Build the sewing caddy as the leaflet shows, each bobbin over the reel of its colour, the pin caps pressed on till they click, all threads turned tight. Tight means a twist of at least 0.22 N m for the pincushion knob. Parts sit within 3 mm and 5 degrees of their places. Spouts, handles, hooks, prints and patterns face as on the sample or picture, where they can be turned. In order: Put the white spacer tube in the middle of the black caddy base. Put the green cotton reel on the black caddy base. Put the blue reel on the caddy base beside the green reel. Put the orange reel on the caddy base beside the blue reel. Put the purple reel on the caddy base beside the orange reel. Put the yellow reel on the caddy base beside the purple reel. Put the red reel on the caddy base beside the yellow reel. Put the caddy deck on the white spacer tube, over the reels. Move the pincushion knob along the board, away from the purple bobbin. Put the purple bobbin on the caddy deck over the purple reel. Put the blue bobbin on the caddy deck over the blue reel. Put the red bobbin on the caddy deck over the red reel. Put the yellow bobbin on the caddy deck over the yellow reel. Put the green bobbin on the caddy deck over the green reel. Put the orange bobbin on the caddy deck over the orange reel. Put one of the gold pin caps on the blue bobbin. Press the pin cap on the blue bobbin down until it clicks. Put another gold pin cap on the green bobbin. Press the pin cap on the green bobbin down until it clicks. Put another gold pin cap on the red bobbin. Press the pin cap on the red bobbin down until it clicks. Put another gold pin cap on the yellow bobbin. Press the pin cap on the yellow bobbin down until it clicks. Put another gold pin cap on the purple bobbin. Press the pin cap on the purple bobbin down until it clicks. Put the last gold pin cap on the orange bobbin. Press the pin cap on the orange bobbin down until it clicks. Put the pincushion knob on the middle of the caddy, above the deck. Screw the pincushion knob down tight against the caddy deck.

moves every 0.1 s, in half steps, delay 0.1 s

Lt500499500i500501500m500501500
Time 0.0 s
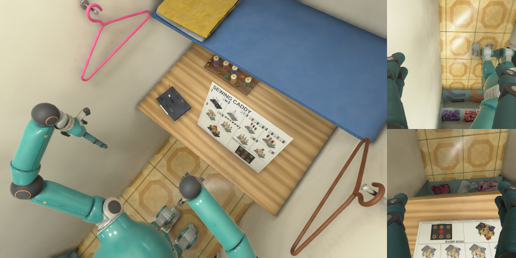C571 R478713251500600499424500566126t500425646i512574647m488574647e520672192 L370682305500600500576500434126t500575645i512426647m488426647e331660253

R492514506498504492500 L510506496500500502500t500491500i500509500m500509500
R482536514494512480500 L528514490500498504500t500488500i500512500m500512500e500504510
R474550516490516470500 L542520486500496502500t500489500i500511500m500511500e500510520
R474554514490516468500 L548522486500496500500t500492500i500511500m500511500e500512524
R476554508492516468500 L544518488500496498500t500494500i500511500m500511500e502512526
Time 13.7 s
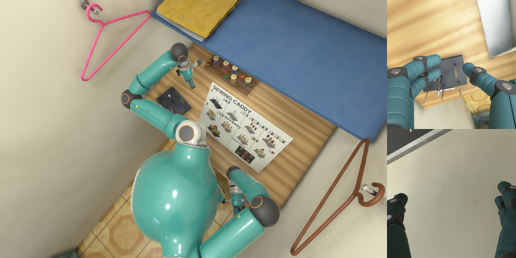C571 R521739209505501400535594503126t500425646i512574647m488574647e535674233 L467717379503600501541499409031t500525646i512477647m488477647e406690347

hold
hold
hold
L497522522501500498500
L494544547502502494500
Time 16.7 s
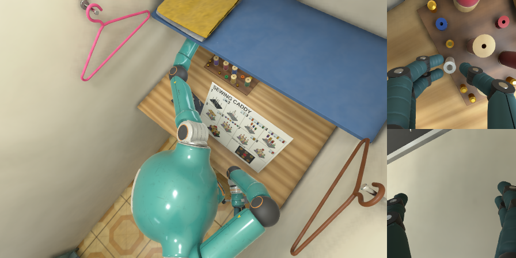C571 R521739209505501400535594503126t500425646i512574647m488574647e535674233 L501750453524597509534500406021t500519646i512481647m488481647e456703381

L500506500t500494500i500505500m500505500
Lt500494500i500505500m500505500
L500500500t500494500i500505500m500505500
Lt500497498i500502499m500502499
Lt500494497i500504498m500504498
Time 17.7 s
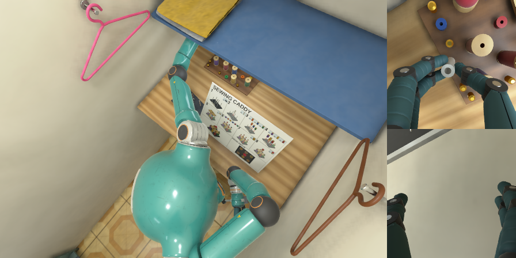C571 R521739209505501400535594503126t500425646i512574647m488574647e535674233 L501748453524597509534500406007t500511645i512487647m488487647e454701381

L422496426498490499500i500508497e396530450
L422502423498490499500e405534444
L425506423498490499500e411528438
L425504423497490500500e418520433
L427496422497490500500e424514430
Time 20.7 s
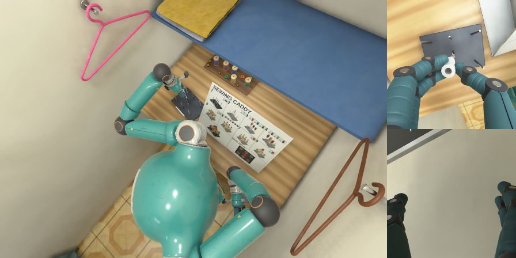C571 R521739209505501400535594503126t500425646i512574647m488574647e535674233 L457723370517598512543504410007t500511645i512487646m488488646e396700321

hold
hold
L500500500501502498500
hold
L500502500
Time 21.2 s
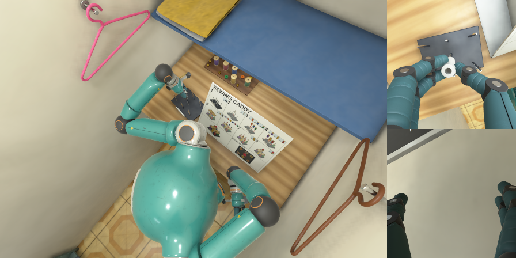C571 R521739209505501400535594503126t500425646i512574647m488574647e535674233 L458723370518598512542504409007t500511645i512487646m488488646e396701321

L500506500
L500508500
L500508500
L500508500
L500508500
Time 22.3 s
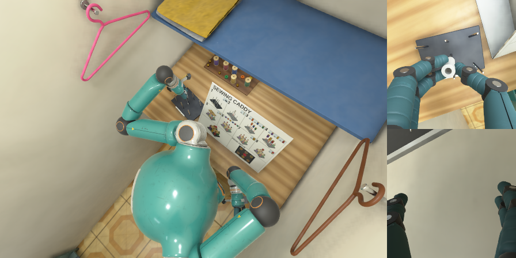C571 R521739209505501400535594503126t500425646i512574647m488574647e535674233 L459726370518598513542504409007t500511645i512487646m488488646e396703321

L503590500
L502580501
L500562500
L503544500
L502524501
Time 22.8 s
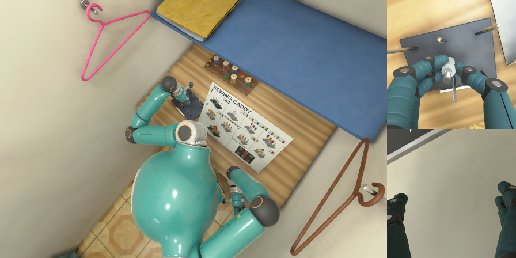C571 R521739209505501400535594503126t500425646i512574647m488574647e535674233 L458745370518598512542503409007t500511645i512488646m488488646e400719314

hold
hold
hold
L487500505t500483492i500514495m500515494
L472500512t500474485i500521490m500522489
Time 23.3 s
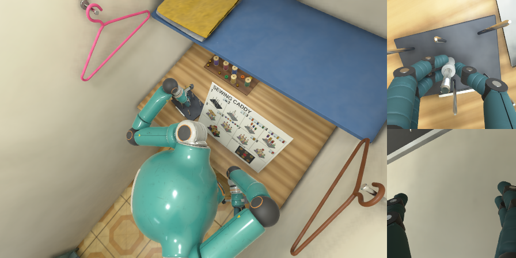C571 R521739209505501400535594503126t500425646i512574647m488574647e535674233 L458750370518598512542504409006t500511645i512488646m488488646e401721312

L457498519502498501500t500472483i500522489m500522489
L441498525t500469481m500518490
L428500530m500516492e493490478
L424500532e495494482
L425500531
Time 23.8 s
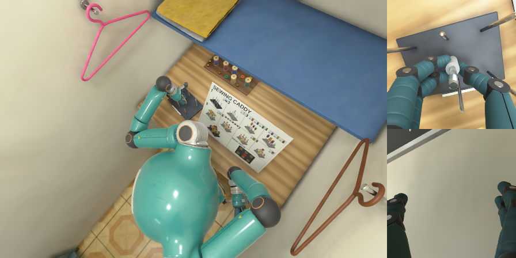C571 R522739209505501400535594503126t500425646i512574647m488574647e535674233 L450750373520597512541503409005t500515646i512491645m488495643e400720309

L428500530
L428498530
L429498528
L437500524
L451500517
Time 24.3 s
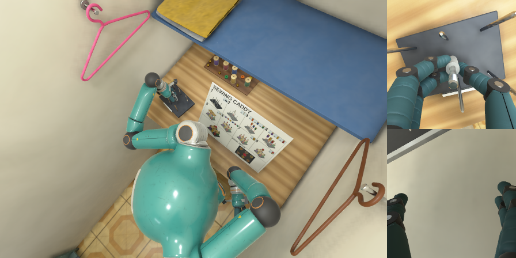C571 R522739209505501400535594503126t500425646i512574647m488574647e535674233 L437750379520597512541503409005t500515646i512491645m488496644e399718307

L468498512
L481498506
L493498503
L500498500
L501498498
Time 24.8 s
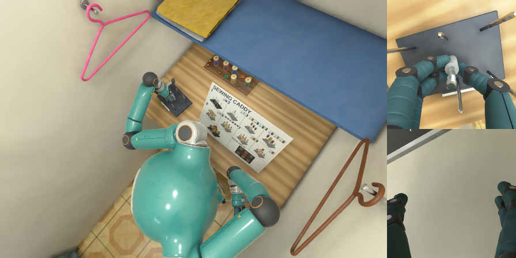C571 R521739209505501400535594503126t500425646i512574647m488574647e535674233 L434750379518598512542504409005t500514646i512490646m488494644e398717306

Lt500469482i500521489m500517491
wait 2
Lt500484493i500512495m500509496
Lt500500499i500501500m500501500
L500496500t500501500i500499500m500498500
L500496500t500502500i500498500m500497500
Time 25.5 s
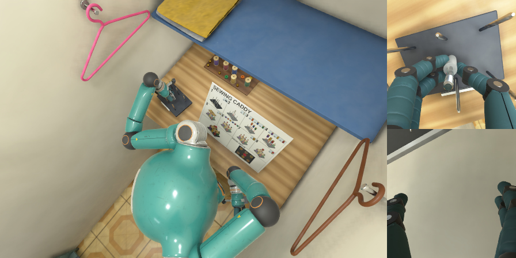C571 R521739209505501400535594503126t500425646i512574647m488574647e535674233 L434750379517598513542504409006t500514646i512488647m488493644e398717306

L500496500t500503500i500496500m500496500
L500492500t500507499i500492499m500490501
L500470500t500516499i500483499m500479501e497490508
L502448501500498500500t500515500i500484500m500481502
L513436509498490503500t500510500
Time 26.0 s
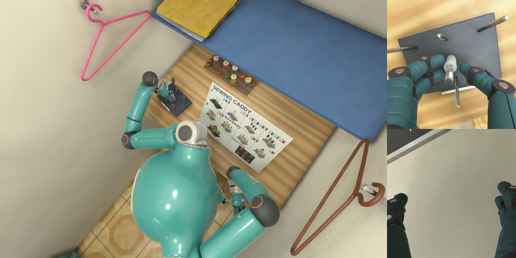C571 R521739209505501400535594503126t500425646i512574647m488574647e535674233 L434746379518598513542504409025t500523645i512479646m488482645e398715307

L526434518497480505500m500494501
L547456530495472507500
L563482539494466505500
L572498540493466507500e523484596
L571506538493466507500
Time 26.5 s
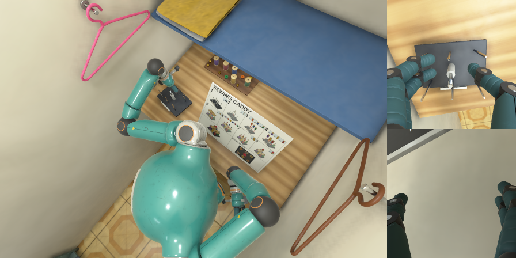C571 R521739209505501400535594503126t500425646i512574647m488574647e535674233 L444733386511599513559504420047t500533645i512469646m488469647e397704323

L574514530494464505500
L574522523494464505500
L574530513492464504500
L574534505492464504500e542496566
L577532502491464503500e541484563
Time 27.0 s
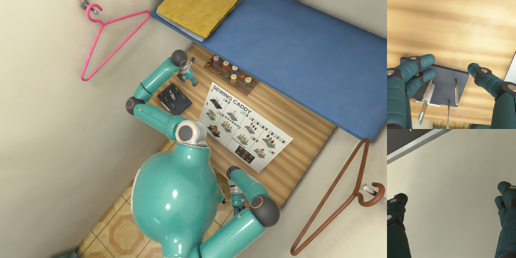C571 R521739209505501400535594503126t500425646i512574647m488574647e535674233 L462737393502600508580503440047t500533645i512468646m488469647e407703346

L577528502491464503500
L577522502491466503500
L578514503492466501500e561490560
L580508504492464501500e560476557
L581506506490464500500e561478552
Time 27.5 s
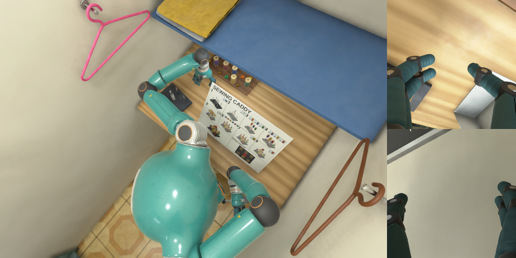C571 R521739209505501400535594503126t500425646i512574647m488574647e535674233 L485745394497600499596502473047t500533645i512468646m488469647e421700363

L581502506491464499500e567496547
L581498506491466499500e571504542
L580496507490466498500e565498536
L579494509490464498500e568496533
L579492509491464499500e568502528
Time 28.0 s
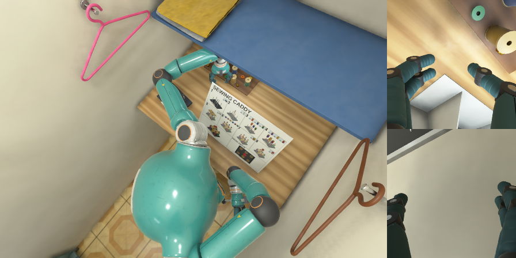C571 R521739209505501400535594503126t500425646i512574647m488574647e535674233 L508746395499599489600501506047t500533645i512468646m488469647e439697376

L580492507492466497500e566498524
L580492507491466496500e564498520
L579492509492464494500e557496516
L579494509492464494500
L576496507492468494500
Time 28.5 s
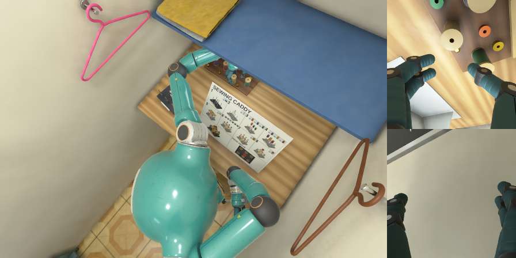C571 R521739209505501400535594503126t500425646i512574647m488574647e535674233 L530744398507598481592501539047t500533645i512468646m488469647e457697382

L560504505493474495500
L538512505498482496500
L518510503500490497500
hold
hold
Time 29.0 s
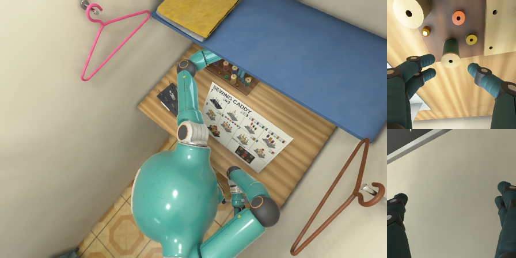C571 R521739209505501400535594503126t500425646i512574647m488574647e535674233 L544745399515597479582500557047t500533645i512468646m488469647e467696384

L503520500t500496500i500504500m500504500
L506536499t500495500m500505500
L503538500t500495500i500505500m500505500
L500532500t500495500i500505500m500505500
L500518500t500495500i500505500m500505500
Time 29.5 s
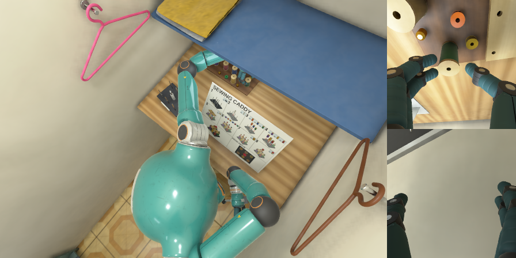C571 R521739209505501400535594503126t500425646i512574647m488574647e535674233 L545751399515597479582500557039t500528645i512472646m488473647e467698384

Lt500495500i500504500m500505500
L500500500t500495500i500504500m500505500
Lt500495500i500504500m500505500
Lt500495500i500504500m500505500
Lt500499500i500501500m500501500
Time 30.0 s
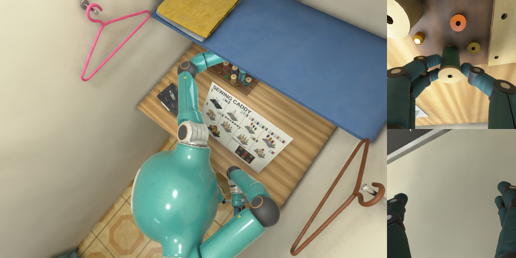C571 R521739209505501400535594503126t500425646i512574647m488574647e535674233 L545753399515597479582500557026t500521646i512478646m488480647e467699384

L498498499t500495498i500503499m500504498
L488480496t500491496i500506498m500507497
L471464489t500489496i500508498m500509497
L440470478500498500500
L414484469500494500500i500509498
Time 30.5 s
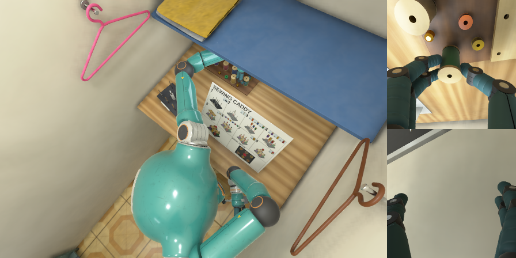C571 R521739209505501400535594503126t500425646i512574647m488574647e535674233 L540748397515597479582500557023t500520645i512479646m488481646e464698383

L402492466499484502500
L401492467499476502500
L401490470497472500500
L402486473497472500500
L402480476499472502500
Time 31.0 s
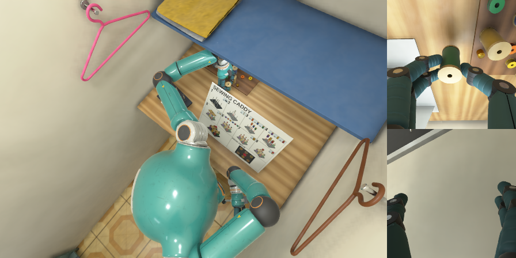C571 R521739209505501400535594503126t500425646i512574647m488574647e535674233 L513745388519597482569500572023t500520645i512479647m488481646e437701374

L401476477500472500500
L402472483498472499500e420500429
L403468486497472500500e428496428
L403466486499472502500
L404466484499472502500
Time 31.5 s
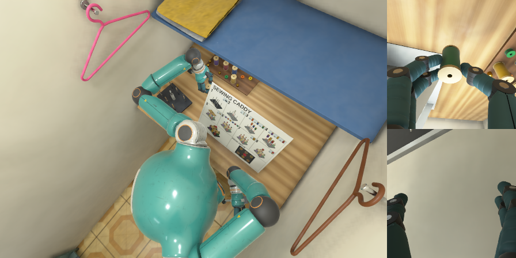C571 R521739209505501400535594503126t500425646i512574647m488574647e534674233 L486737383523596488547500588023t500520645i512479647m488481646e413700355

L405466482499472502500
L406468481499472502500
L407470479500472500500
L416474478498476499500e468494419
L437486483497486500500e481500443
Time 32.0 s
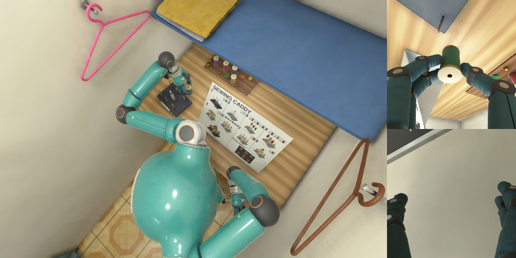C571 R521739209505501400535594503126t500425646i512574647m488574647e535674233 L461728378526597495522499598023t500520645i512479647m488481646e398696332

L458498490499494502500
L481504496
L494502498
hold
hold
hold
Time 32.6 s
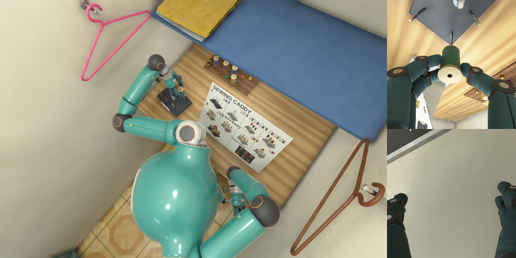C571 R521739209505501400535594503126t500425646i512574647m488574647e535674233 L453727376525597495517500598023t500520645i512479647m488481646e395696322

L502504501499500504500
L503508502499500509500
L503508502
L502508501
L500508500
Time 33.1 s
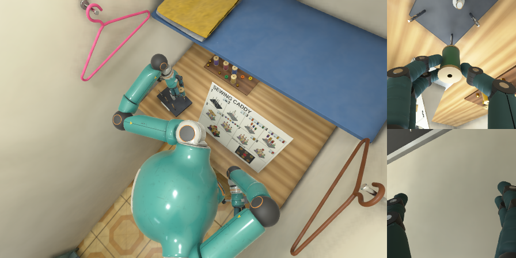C571 R521739209505501400535594503126t500425646i512574647m488574647e535674233 L453729376522598495517501598023t500520645i512479647m488481646e396695324

L500508500
L500508500
L500508500
L500506500
hold
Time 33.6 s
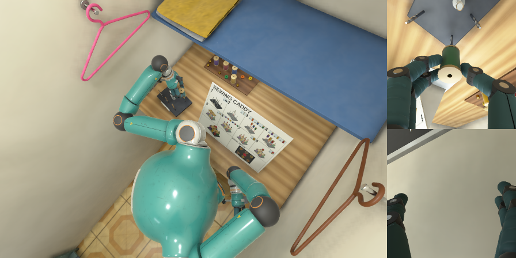C571 R521739209505501400535594503126t500425646i512574647m488574647e535674233 L453731376522597495517501598023t500520645i512479647m488481646e396696324

hold
hold
L500534500
L501568498i500509497
L501572498
L500562500e506546487
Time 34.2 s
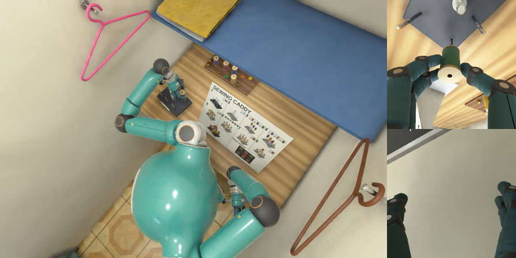C571 R521739209505501400535594503126t500425646i512574647m488574647e535674233 L453739376522597495517502598023t500520645i512479647m488481646e396701322

L500550500
L500536500
L500518500
L500506500
hold
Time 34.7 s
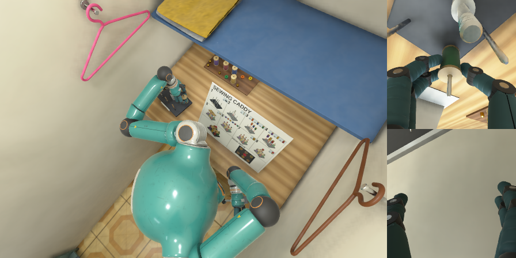C571 R521739209505501400535594503126t500425646i512574647m488574647e535674233 L453750376522597495517502598023t500520645i512479647m488481646e398709320

hold
L500498500t500495498i500505498m500504499
Lt500499500i500501500m500501500
L500496500t500501500i500498500m500498500
Lt500502500i500497500m500497500
L500496500t500504500i500496500m500496500
L500492500t500508500i500493500m500492500
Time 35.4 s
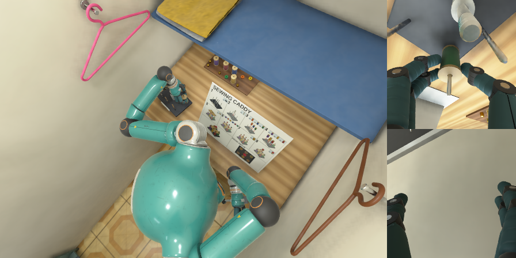C571 R521739209505501400535594503126t500425646i512574647m488574647e535674233 L453750376521598495517501598026t500522645i512478647m488480647e397709320

L502472501500498500500t500509500i500492500m500490500
L506452502500494500500t500507500
L522460510500482503500
L542480520499468504500
L552494527499462504500
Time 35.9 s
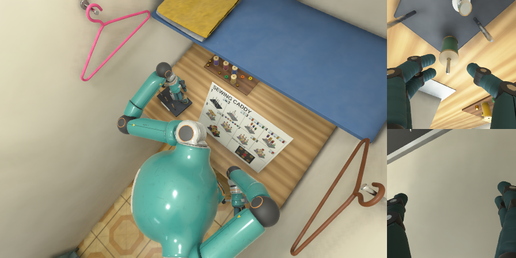C571 R521739209505501400535594503126t500425646i512574647m488574647e535674233 L455742377521598497511501599046t500532645i512469647m488469647e397704323

L554502528499462504500
L555504526499464504500e523504558
L555504526499464504500
L554504528499462504500
L553504529499462504500
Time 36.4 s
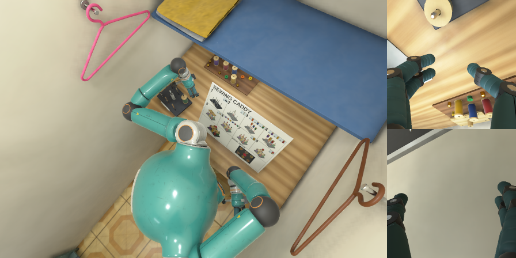C571 R521739209505501400535594503126t500425646i512574647m488574647e535674233 L470742384516599503476501597047t500532645i512468647m488468647e403703339

L553502529499462504500
L553500529498462503500
L553502529498462503500
L551502531498462503500
L550500533498464503500
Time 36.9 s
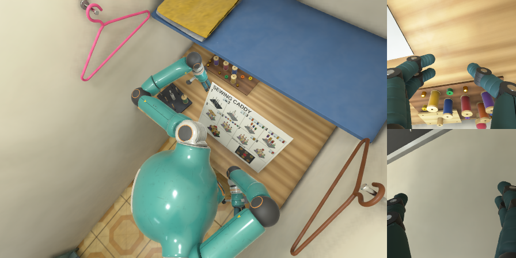C571 R521739209505501400535594503126t500425646i512574647m488574647e535674233 L484743393511599506443501582047t500532645i512468647m488468647e413700356

L550500533498464503500
L551500531498462503500
L551502531498462503500
L551502531496462502500
L551500531496464502500
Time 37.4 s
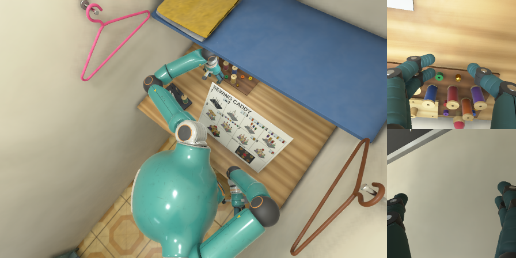C571 R521739209505501400535594503126t500425646i512574647m488574647e535674233 L498743402505600506418500557047t500532645i512468647m488468647e428698369

L551500531496464502500
L551502531496462502500
L551502531497462500500
L553502532497464500500
L551502531497464500500
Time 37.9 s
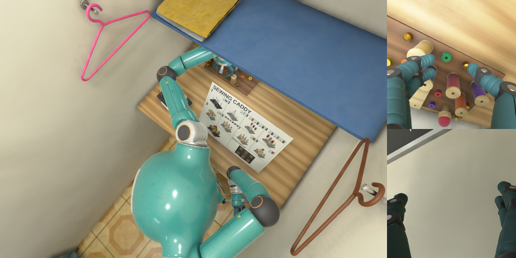C571 R521739209505501400535594503126t500425646i512574647m488574647e535674233 L512744410501600504403500525047t500532645i512468647m488468647e444696378

L551500531497464500500
L548500529497468500500
L543500525497472500500
L527500514498484499500
hold
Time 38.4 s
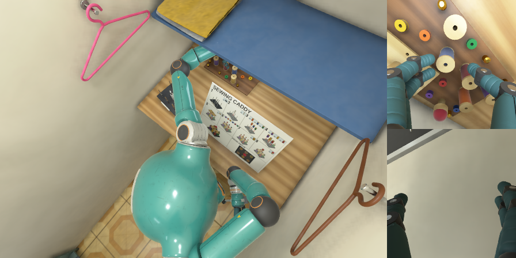C571 R521739209505501400535594503126t500425646i512574647m488574647e535674233 L526744418500600500400500493047t500532645i512468647m488468647e461694383

hold
L497500500
hold
hold
L499518502t500495500i500505500m500505500
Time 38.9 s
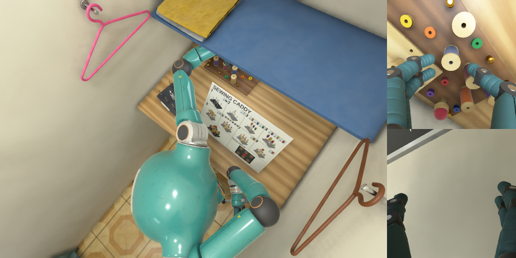C571 R521739209505501400535594503126t500425646i512574647m488574647e535674233 L527744419500600500400500491047t500532645i512468647m488468647e462694383

L496536502e500520500
L496538502t500495500i500505500m500505500
L500530500t500495500i500505500m500505500
L500516500t500495500i500505500m500505500
Lt500495500i500505500m500505500
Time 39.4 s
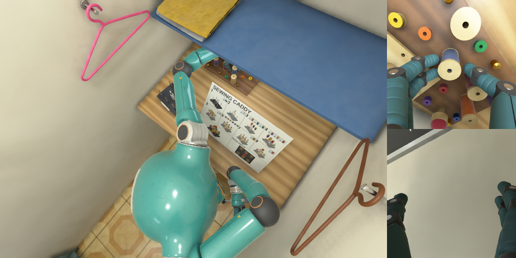C571 R521739209505501400535594503126t500425646i512574647m488574647e535674233 L526752419500600500400500492034t500525645i512475647m488475647e461697383

Lt500495500i500505500m500505500
Lt500495500i500505500m500505500
Lt500498500i500505500m500505500
Lt500498499i500502499m500502499
L498498499t500493497i500504498m500504498
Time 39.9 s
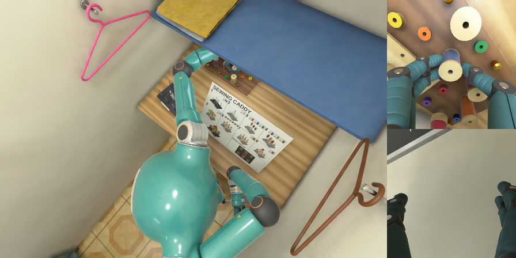C571 R521739209505501400535594503126t500425646i512574647m488574647e535674233 L526752419500600500400500492024t500521646i512480647m488480647e461697383

L489482495t500489496i500507497m500506497
L472466488t500488496i500508497m500507497
L445472474m500507498
L420488464t500490497
L408498460
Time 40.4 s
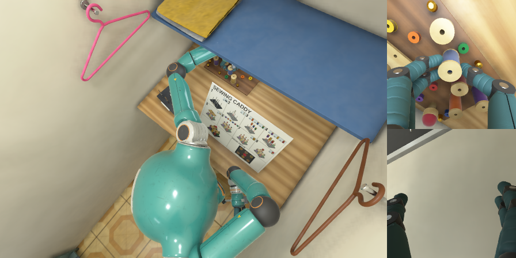C571 R522739209505501400535594503126t500425646i512574647m488574647e535674233 L520747416500600500400500492022t500519645i512480646m488481646e454697382

L407500459
L408498458
L409496459
L408492460
L407486462
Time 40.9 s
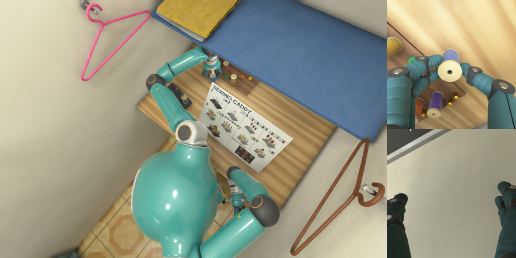C571 R521739209505501400535594503126t500425646i512574647m488574647e535674233 L495746405501600501400501491022t500519645i512480646m488480646e429699370

L409478463
L412472465
L415462468e444488437
L419452470e452484440
L419448473
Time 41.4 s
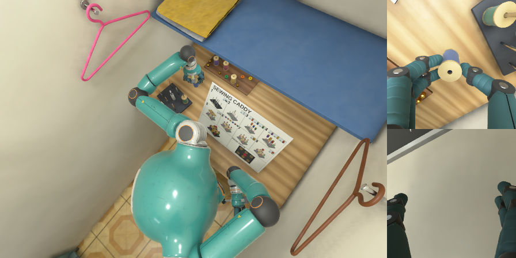C571 R521739209505501400535594503126t500425646i512574647m488574647e535674233 L468738394501600501400501491022t500519645i512480646m488480646e410697353

L418450474
L418458477
L422466482
L438484488
L459500493
